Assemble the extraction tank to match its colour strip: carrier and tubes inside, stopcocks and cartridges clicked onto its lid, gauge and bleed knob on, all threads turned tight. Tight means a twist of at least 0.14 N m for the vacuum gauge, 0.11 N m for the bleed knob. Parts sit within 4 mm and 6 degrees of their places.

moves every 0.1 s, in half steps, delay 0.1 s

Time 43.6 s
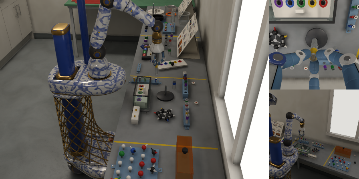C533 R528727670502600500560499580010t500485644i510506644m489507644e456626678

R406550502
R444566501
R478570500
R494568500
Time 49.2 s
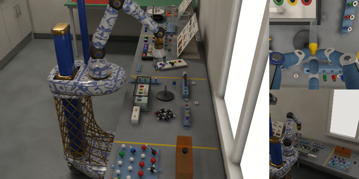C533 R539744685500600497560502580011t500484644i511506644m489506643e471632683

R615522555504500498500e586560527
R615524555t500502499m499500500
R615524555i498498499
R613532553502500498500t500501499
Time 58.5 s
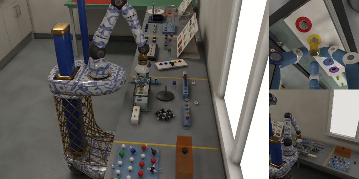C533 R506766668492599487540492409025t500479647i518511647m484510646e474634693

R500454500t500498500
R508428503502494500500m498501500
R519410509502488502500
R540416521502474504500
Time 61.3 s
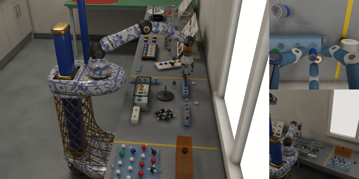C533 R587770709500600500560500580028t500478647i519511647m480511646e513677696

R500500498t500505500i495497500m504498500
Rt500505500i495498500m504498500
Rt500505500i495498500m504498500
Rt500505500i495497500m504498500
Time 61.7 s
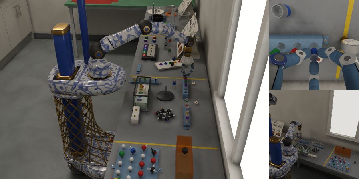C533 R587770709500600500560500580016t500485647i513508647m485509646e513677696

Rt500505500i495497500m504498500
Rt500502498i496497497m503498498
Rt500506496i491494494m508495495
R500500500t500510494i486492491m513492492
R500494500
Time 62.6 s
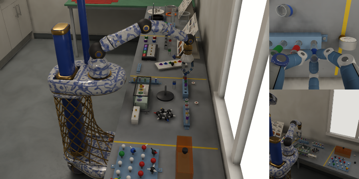C533 R588764709500600500560500580010t500488646i511506647m487507646e512674696

R468392479
R449400464
R431416447
R417432437
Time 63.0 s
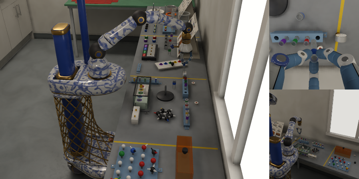C533 R579740703501600501560499580010t500487646i511506647m487507645e499652691

R406448431
R402460430
R400468426
R397476424
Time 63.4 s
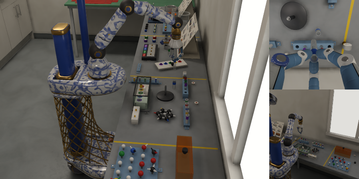C533 R559729689501600501560499580010t500487646i511506647m487507645e480636683

R395482424
R395488424
R395490424
R397494424
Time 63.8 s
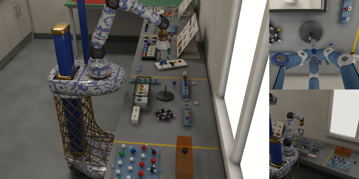C533 R538725674501600501560499580010t500487646i511506647m487507645e464628679

R398502426
R398514426m511495494
R408538433
R423560444
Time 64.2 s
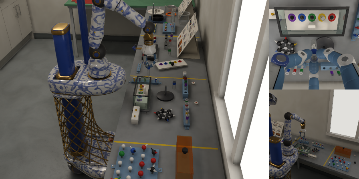C533 R516726658501600501560499580010t500487646i511506647m487507645e446624675

R455570468
R481572486
R494570497
R498564498
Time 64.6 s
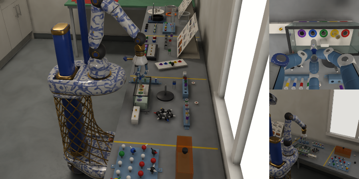C533 R505741650500600500560500580010t500487646i511506647m487507645e448625674

R500554500
R500544500
R500524500
hold
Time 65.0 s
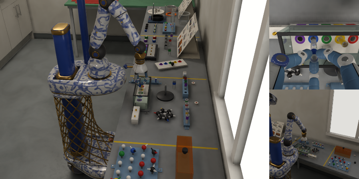C533 R505753650500600500560500580010t500487646i511506647m487507645e459627672

R498500500
hold
hold
R502500496504500502500i486491491m511495495
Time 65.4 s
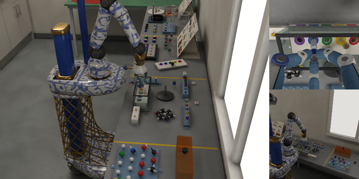C533 R504754650500600500560500580010t500487646i511506647m487507645e460627672

R502502494506498503500
R500504496
R500504498
R500506500
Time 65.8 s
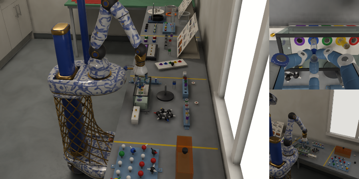C533 R505755649498600503559499580010t500487646i511506646m487507646e462628671

R500506500
R500506500e508504505
R500508500
R500510500
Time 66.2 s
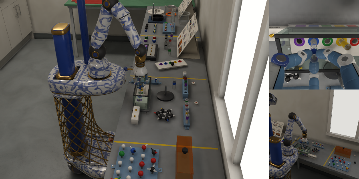C533 R505756649498600503559499580010t500487646i511506646m487507646e463628671

R500512500
R500508500
hold
Ri487492492m511494494
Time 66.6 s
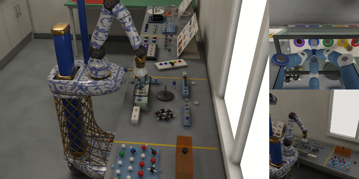C533 R505758649499600503560499580010t500488646i510506646m487507646e465629671

hold
R498508500
R498516500
R498526502
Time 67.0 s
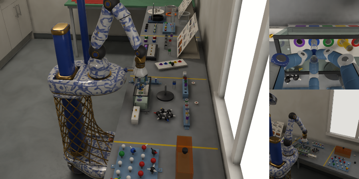C533 R505758649499600502559499580010t500488646i510506646m487507645e465629671

R498536502i488493493m513493494
R498540502
R500526500
R498518502
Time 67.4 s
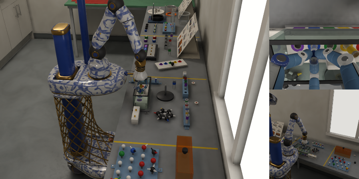C533 R505765649498600503559499580010t500488646i510504645m487508646e470631670

R500514500i487496494m512491493
R500508500t500506497i491498496m508493495
R500504500i490498496
hold
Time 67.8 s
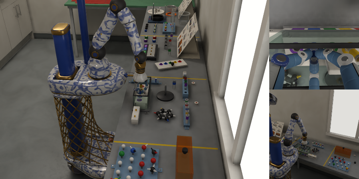C533 R505767649498600503559499580010t500488646i510505645m487508646e473633668

hold
hold
Rt500503499i495499498m505496498
Rt500501500i500499500m501500500
Rt500499500i501500500m499500500
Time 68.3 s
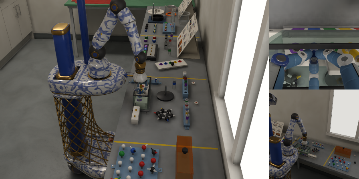C533 R505767649498600503559499580010t500487646i510505646m486508646e474633668

Rt500499500i501501500m499501500
Rt500498499i502502499m498501499
Rt500497499m498501499
Rt500497500i503502500m497501500
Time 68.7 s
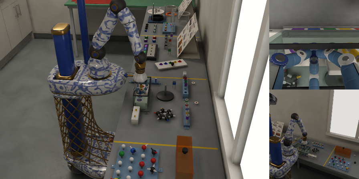C533 R505767649498600503559499580015t500485646i512506646m484509646e474633668

Rt500496501i504503501m499501501
hold
hold
R500474500t500497500i503502500m499501499
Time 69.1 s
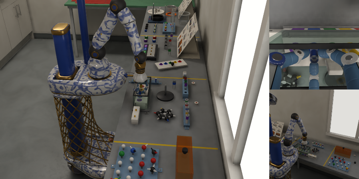C533 R505767649498600503559499580022t500481646i516509646m482510647e474633668

R504446502500502500500
R523430514500510500500m498501500
R551428530500522502500t500499500
R580444548500550504500
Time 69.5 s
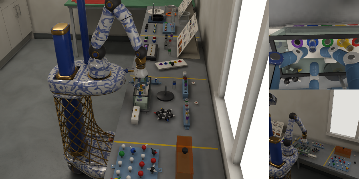C533 R507758651499600503562499578026t500479646i518510646m482511646e466629672

R601470562498576506500
R612488567498592506500
R612496569498600504500
R610498567496602504500e573544554
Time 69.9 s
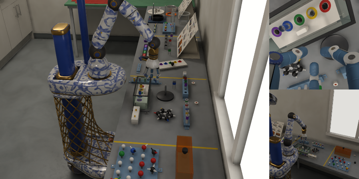C533 R527749663496600503593502537027t500478646i518511646m481511647e472632679

R612500567497604506500e573552560
R614500569497604506500
R612500567494602504500
R612504567494602504500
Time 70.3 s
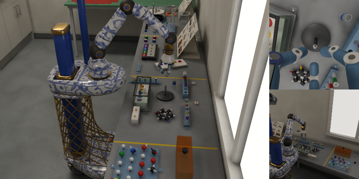C533 R555748680493600505587508452028t500478646i518511646m481511647e493647694

R612512567494602504500
R608530563494592504500
R597548558496578504500
R570568540498552502500
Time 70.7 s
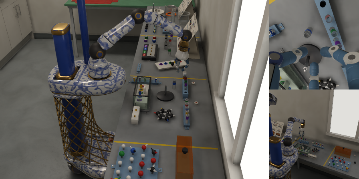C533 R576751692491599505540508409028t500478646i518511646m481511647e505663700

R542580523498528498500
R519572509500512498500
R506554500502504498500
R502530498
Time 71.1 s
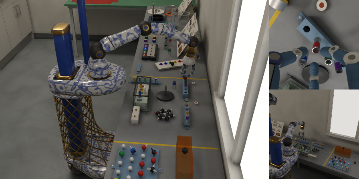C533 R586766699491599505514507401028t500478646i518511646m481511647e514682700

hold
hold
hold
R502500500t500505500i497498500m504497500
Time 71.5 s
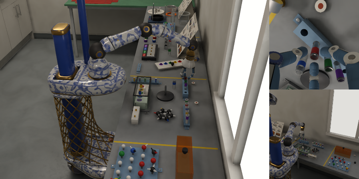C533 R587770699492599506514507401028t500478646i518511646m481511647e514683700

R504498502
Rt500505500i497498500m505497500
Rt500505500i496498500m505498500
R500500500t500505500m505498500
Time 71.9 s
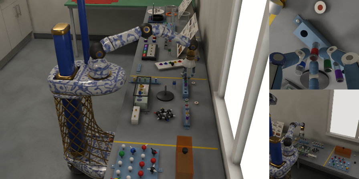C533 R587770699492599506514507401018t500484646i516509646m485508647e515684700

Rt500505500i496498500m505497500
Rt500501500i496498500m501499500
Rt500503498i497498498m504497497
Rt500507496i492495495m510494494
R500498500t500510495i489494493m513493492
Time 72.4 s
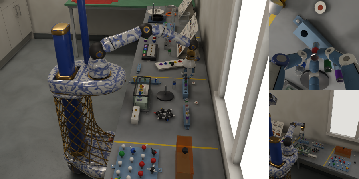C533 R587770699492599506514507401012t500487647i513507647m488507647e515684700

R500476500t500507497i491495495m510495495
R500450500
R496418498500498500500
R490394497
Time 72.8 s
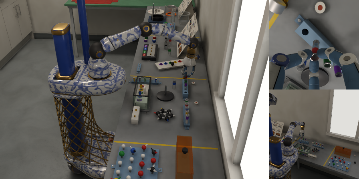C533 R587764699492599506514507401010t500488646i513507646m489507646e514681700

R473386494500494500500e466432507
R455390490500488500500t500508496i489494494m511494494
R432402483500482500500t500509495i488493493m512493493
R412416477498480498500t500510495i487493493m513493493
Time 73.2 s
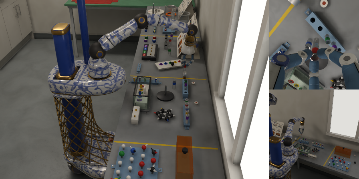C533 R582741698492600506519507402010t500488646i513507646m489506646e506666701

R397436472498478498500
R387452471498476500500
R383466469498478502500
R379476468498478502500
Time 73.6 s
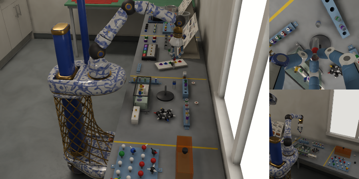C533 R560726692494600504535506407010t500488646i513507646m489506646e486643700

R377486470498478502500
R375494468498478500500
R377506468498476500500
R381522470498478502500
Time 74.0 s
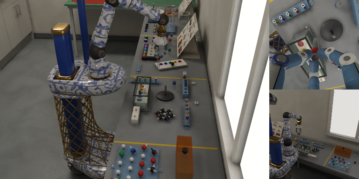C533 R533723686495600502550505413010t500488646i513507646m489506646e462629690

R399548472498484502500
R420570478498488502500
R453576488498492502500
R482572495
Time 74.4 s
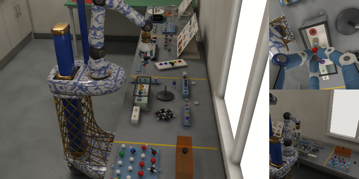C533 R511733680495600501561504421010t500488646i513507646m489506646e447625679

R496568500
R500564500
R500554498
R500542500e535514529
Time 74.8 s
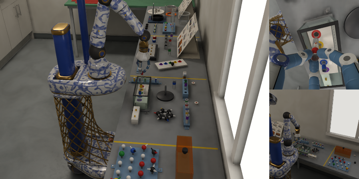C533 R509748680494600500562504422010t500488646i513507646m489506646e457627686

R500524500
Rt500507496i489494493m510495494
Rt500506497i491495495m508497496
hold
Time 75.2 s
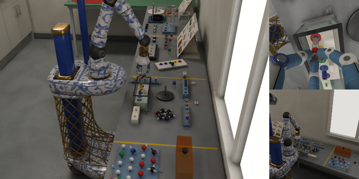C533 R509754680494600500562504422010t500488646i513507646m489506646e462629690

hold
R498500504500500498500i490495495
R497502506500500496500
R496504504
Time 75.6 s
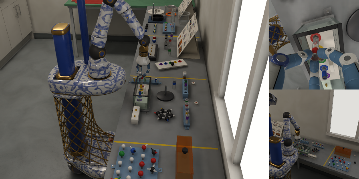C533 R509755680495600500562503422010t500488646i513507646m489507646e461629690

R500506500
R500506500
R500506500
R500506500
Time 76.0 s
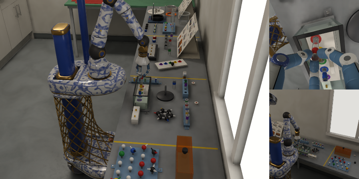C533 R508756681496600500562503422010t500488646i513507646m489507646e462629691

R500508500
R500510500
R500510500
R500506500
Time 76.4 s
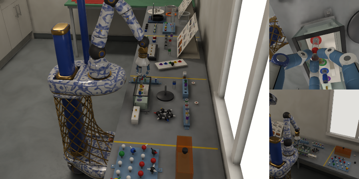C533 R508758681496600500562503422010t500488646i513507646m489507646e464630691

hold
hold
R500510500
R500520500
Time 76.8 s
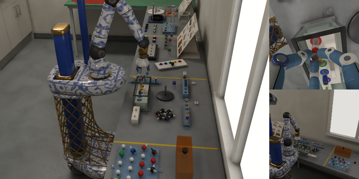C533 R508758681496600500562503422010t500488646i513507646m489507646e465630692

R500526500
R500526500
R498524500
R500520500
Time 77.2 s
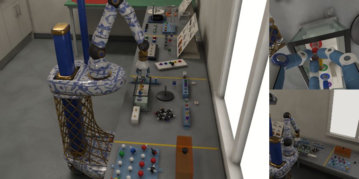C533 R508764681495600500562503422010t500488646i513507646m489507646e470632693

R500514500
R500508500
Rt501506497i489495494m509495495
R500504500t501507497i487494494m510495495
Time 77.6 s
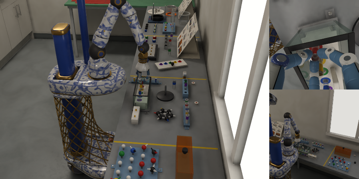C533 R508767681496600500562503422010t500488646i513507646m489507646e473634694

Rt501508497i486493493m512494494
Rt501509496i486493492m512494493
Rt501507497i489495494m509495495
Rt500502499i496498499m503498499
Rt500499500i501500500m499500500
Rt500498500i501500500m499501500
Rt500498500i502501500m499501500
